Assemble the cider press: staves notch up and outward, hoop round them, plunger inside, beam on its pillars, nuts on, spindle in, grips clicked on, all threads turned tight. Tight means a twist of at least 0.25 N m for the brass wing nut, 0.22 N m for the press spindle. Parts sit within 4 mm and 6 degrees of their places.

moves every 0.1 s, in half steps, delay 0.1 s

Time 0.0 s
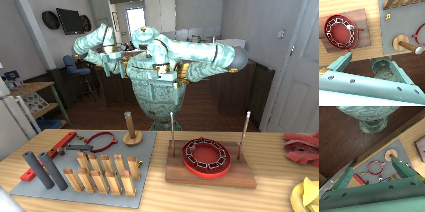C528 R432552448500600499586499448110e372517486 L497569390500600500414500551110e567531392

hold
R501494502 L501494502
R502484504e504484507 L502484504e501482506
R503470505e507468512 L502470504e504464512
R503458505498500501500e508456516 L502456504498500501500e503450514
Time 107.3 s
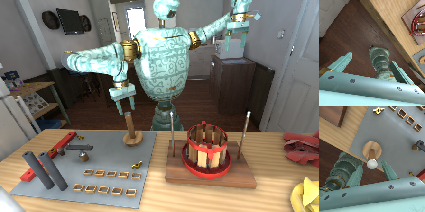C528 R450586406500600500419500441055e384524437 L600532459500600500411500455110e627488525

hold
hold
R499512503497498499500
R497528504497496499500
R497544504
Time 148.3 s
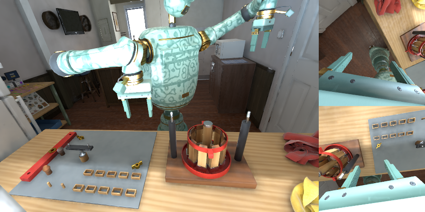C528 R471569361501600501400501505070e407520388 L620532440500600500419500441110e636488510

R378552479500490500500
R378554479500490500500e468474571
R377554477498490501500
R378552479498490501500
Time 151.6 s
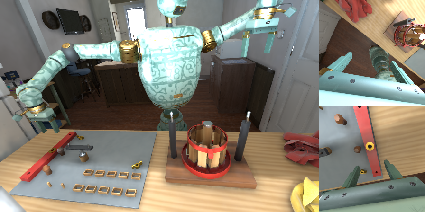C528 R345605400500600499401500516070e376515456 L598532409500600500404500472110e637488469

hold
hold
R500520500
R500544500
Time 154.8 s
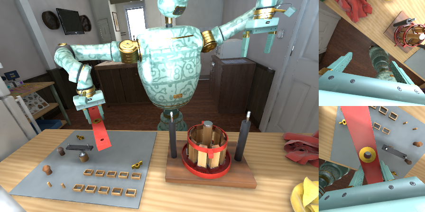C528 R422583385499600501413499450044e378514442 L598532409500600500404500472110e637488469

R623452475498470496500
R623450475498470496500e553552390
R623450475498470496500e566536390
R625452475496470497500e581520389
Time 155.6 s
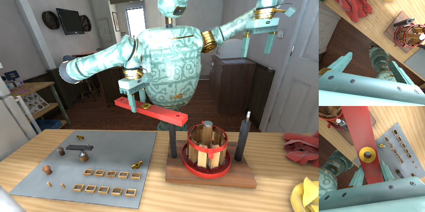C528 R479566373498600501447500415044e412529392 L598532409500600500404500472110e637488469

R629484474498468496500
R630490476500468496500
R630494476500468496500
R627494475497470495500e615496477
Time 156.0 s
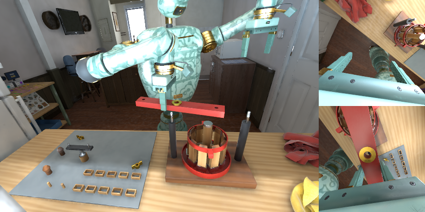C528 R506564368498600501468500405044e438525382 L598532409500600500404500472110e637488469

R610494478497474495500
R593496482499476494500
R560500489500484496500
R533504494500492496500
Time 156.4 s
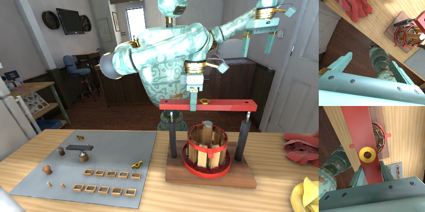C528 R526564364498600500485500401044e457523380 L599532409500600500404500472110e637488469

R512502496
hold
hold
hold
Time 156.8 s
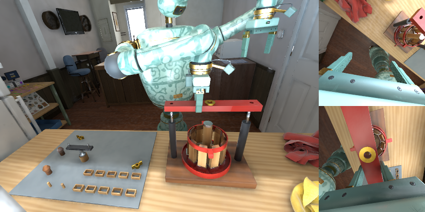C528 R527565363499600500486500401044e458524380 L598532409500600500404500472110e637488469

R499506498498500496500
R496516497
R496520497498500496500
R497514499
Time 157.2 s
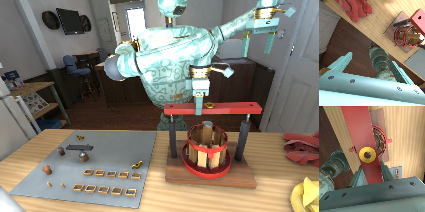C528 R527568363500600500486500401044e458526380 L598532409500600500404500472110e637488469

R499506503
hold
R501494502
hold
R500494500
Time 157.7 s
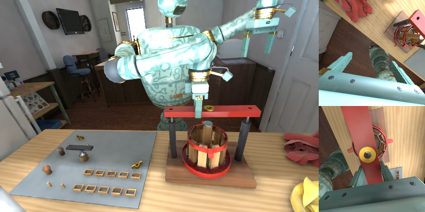C528 R527570363500600499486499401044e457528380 L598532409500600500404500472110e637488469

R502500499
R504508495
R503516496
R503518496
R500512500
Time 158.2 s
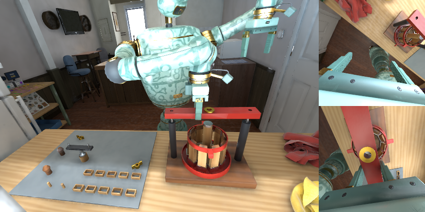C528 R527573363500600500486500401044e457530380 L598532409500600499404500472110e637488469

R496504505
R493504508
R492504511
R497498504
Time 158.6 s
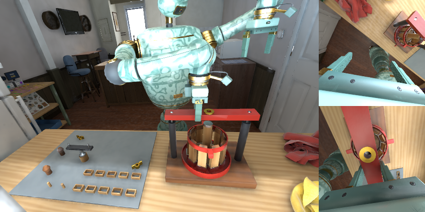C528 R527575363500600499486499401044e456531380 L599532409500600500404500472110e637488469

R502498499
R503498496
hold
hold
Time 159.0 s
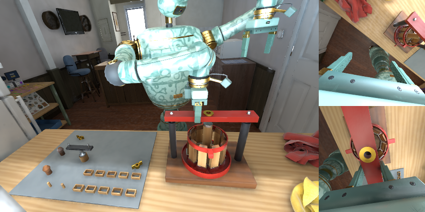C528 R527576363500600500486500401044e457531381 L598532409500600500404500472110e637488469

hold
hold
hold
R499492503
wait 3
R501502502
R501510502
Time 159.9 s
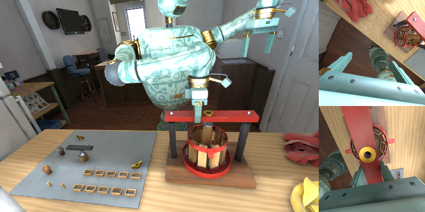C528 R527576363500600499486499401044e457531381 L598532409500600500404500472110e637488469

R498514501
R498512501
hold
hold
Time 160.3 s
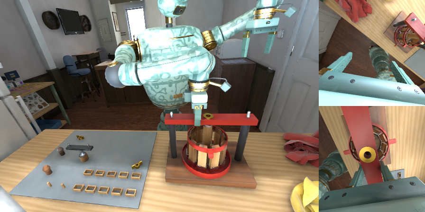C528 R527579363501600499486499401044e456533381 L598532409500600500404500472110e637488469

R501500502500500500526
hold
hold
hold
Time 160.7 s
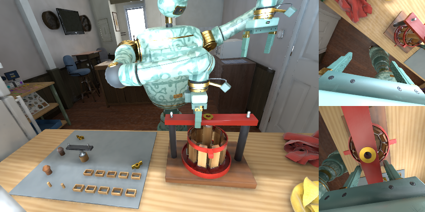C528 R527579363500600499486499401070e456533381 L598532409500600500404500472110e637488469

R498498501
R498482501
R498458501e501480497
R492422502500502500500e500460496
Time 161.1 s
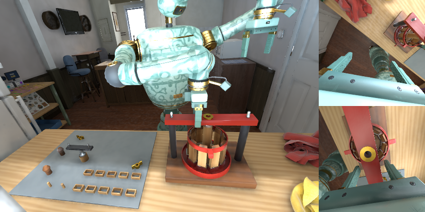C528 R527575363501600499486499401070e456531380 L598532409500600500404500472110e637488469

R479398507500506500468
R444404514500518500500
R409430521501530502500
R383466523501538502500e391480513
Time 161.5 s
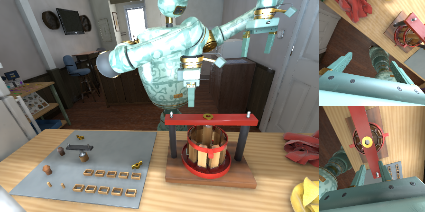C528 R519558365501600499477499403038e452522380 L599532409500600500404500472110e637488469

R374498526501542502500
R375526528501544502500
R379544528501544502500
R383556528501542502500
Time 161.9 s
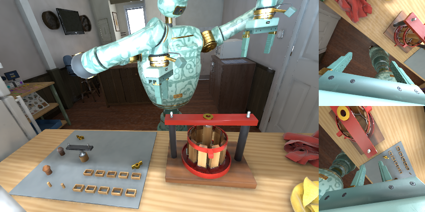C528 R490560370501600498445499416038e421524387 L598532409500600500404500472110e637488469

R385564527503542501500
R386566529503544501500
R384564530501546502500
R387558531501546502500
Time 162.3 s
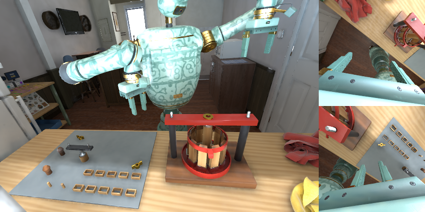C528 R466574376501600499422500438038e399531403 L598532409500600500404500472110e637488469

R385556531501548502500
R384552532501550502500
R384548532499552503500
R385544534499554503500
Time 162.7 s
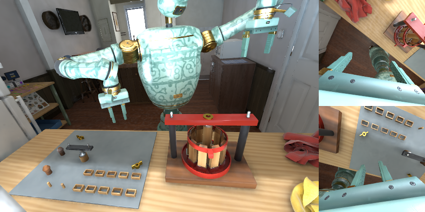C528 R441586383500600500404500471038e383525426 L598532409500600500404500472110e637488469

R383544535500558500500
R383544535500560500500
R385544539500562500500
R386544540500568500500
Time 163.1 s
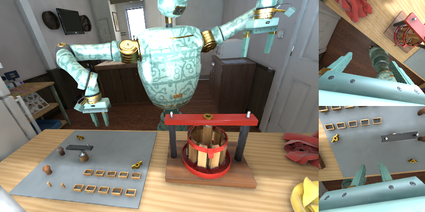C528 R416596390500600500401500515038e377511445 L598532409500600500404500472110e637488469

R387544539498570501500
R393546541499572503500
R398546543501574502500
R407544543500574500500
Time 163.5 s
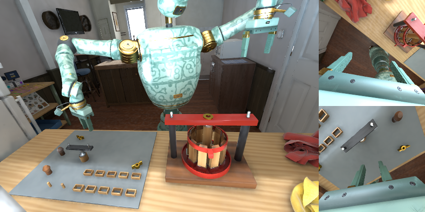C528 R395604398500600500419500558038e377506453 L598532409500600499404500472110e637488469

R414544543500576500500
R426544544501576502500
R436542541499574503500e497514515
R445540541499574503500e497516515
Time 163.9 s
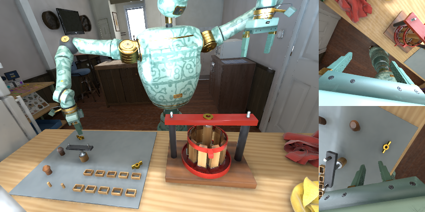C528 R376615408500600500469500595038e377507458 L598532409500600499404500472110e637488469

R454538541500572500500e498514513
R462532536500564500500
R472526528501554502500
R483518520501536502500
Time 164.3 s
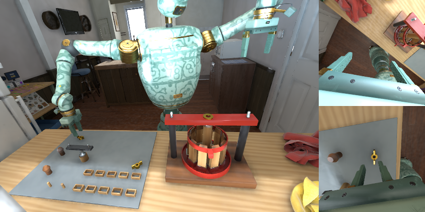C528 R368622416500600500516500599038e376510460 L598532409500600499404500472110e637488469

R489510513500522500500
R495504507500510500500
hold
hold
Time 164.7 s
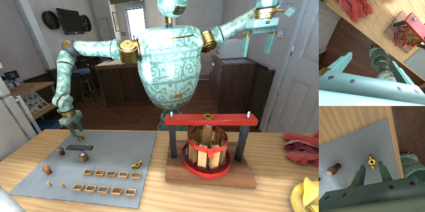C528 R366624418500600500526500597038e376510460 L598532409500600499404500472110e637488469

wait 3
R502500499
hold
R500500500
hold
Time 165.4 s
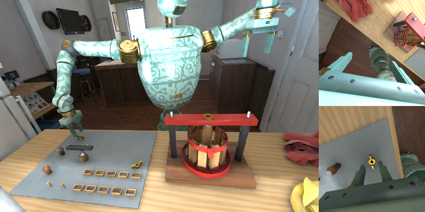C528 R366624417500600500526500597038e376510459 L598532409500600500404500472110e637488469

hold
R500512500500502500500
R502526499497504499500
R500538500
R500542500
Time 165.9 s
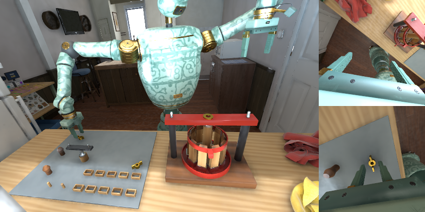C528 R366629417501600499527501596038e376513457 L598532409500600500404500472110e637488469

R500534500
R500524500501500502462
hold
hold
